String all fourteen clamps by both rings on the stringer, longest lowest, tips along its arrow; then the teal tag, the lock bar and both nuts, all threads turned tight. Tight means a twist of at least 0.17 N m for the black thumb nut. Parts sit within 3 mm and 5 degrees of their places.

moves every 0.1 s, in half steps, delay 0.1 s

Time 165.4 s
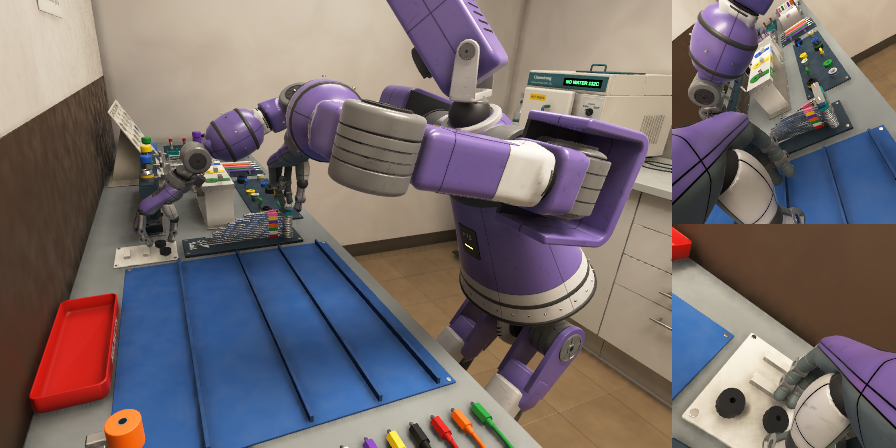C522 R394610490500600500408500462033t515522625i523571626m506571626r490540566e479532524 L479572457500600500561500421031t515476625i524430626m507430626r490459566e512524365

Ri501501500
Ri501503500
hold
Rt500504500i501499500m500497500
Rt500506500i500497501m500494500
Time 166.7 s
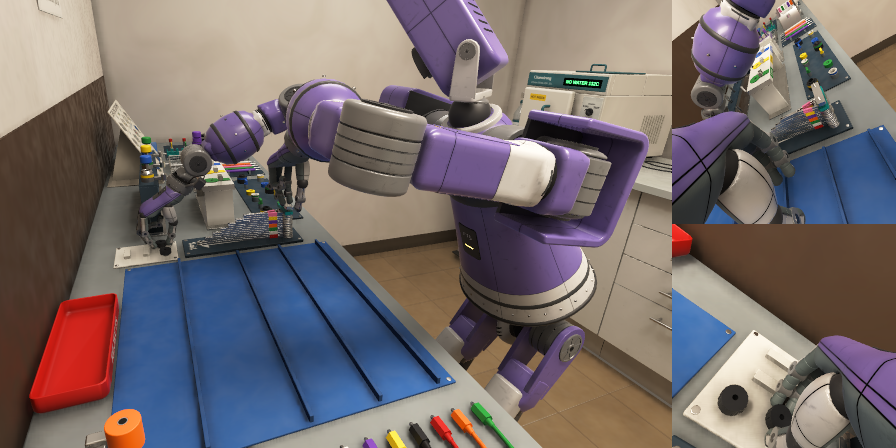C522 R394611490500600500408500462019t515528625i524563625m506563626r490540565e479532524 L479572457500600500561500421031t515476625i524430626m507430626r490459566e512524365

Rt501511497r500500497
Ri499493498r500500497
Rm499494497
Ri499494498r500500497
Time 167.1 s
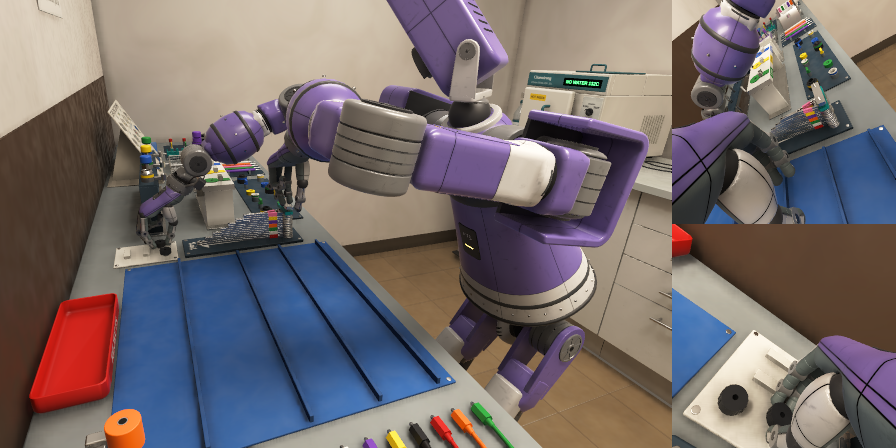C522 R394611490500600500408500462018t515530624i524563626m507563626r490540561e478532524 L479572457500600500561500421031t515476625i524430626m507430626r490459566e512524365

hold
R500496500m500495498r500501497
R505472503500498500500
R514446506500494500500
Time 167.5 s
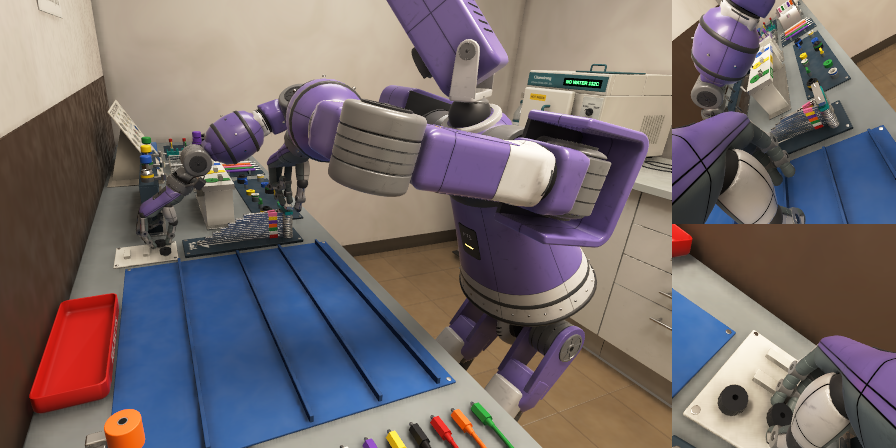C522 R394611490500600500408500462018t515530624i524563625m506563625r490541558e479532524 L479572457500600500561500421031t515476625i524430626m507430626r490459566e512524365

R541438518500484500500r500501499
R570444530500472500500
R585454538500466500500
R592460540499462498500r500501499
